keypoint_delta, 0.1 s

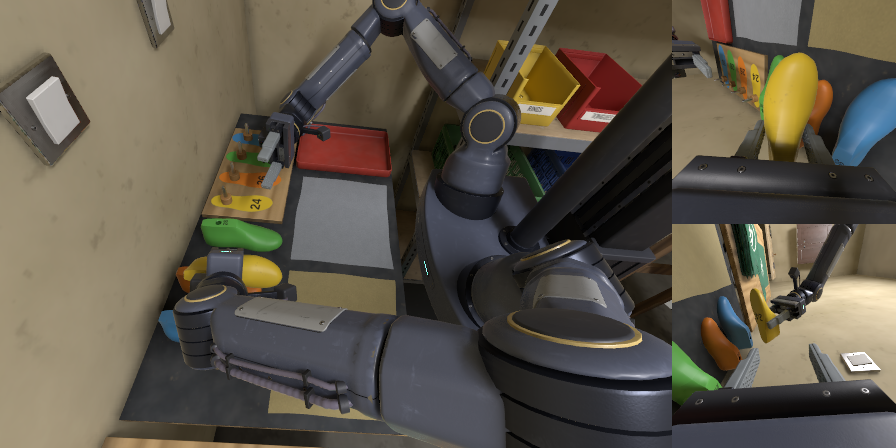R -98 443 478, -21 3 -98, 0 -100 -3, 66. L -138 503 279, -17 70 70, -3 70 -71, 50. Base. Camera 1414, 8 78 62, 100 -10 0

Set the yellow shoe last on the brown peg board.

R499504499497494497498494502 L518507531503450562502443521 B500500500
